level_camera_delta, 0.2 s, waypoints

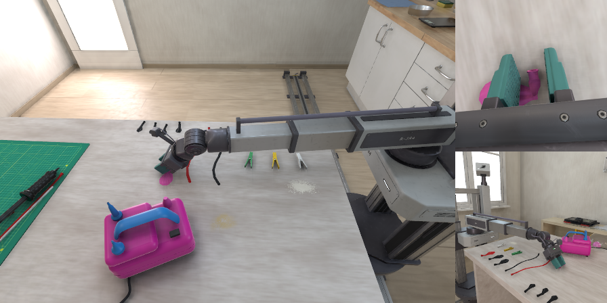R -241 594 540, -72 68 12, 16 -1 99, 30. Base. Camera 617, -2 70 71, 100 2 0

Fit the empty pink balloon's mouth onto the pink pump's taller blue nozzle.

R500500500500500500471 B500500500
